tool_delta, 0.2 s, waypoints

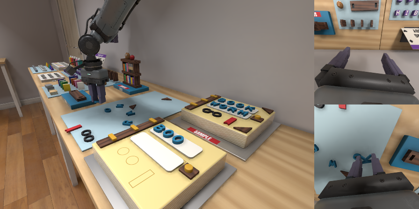R -241 231 610, 0 100 0, -91 0 42, 30. L -308 20 1225, 0 100 0, -50 0 87, 94. Base. Camera 287, 0 39 92, 100 1 0

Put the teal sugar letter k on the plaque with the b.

R519451487500500485496 L500500500 B500500500
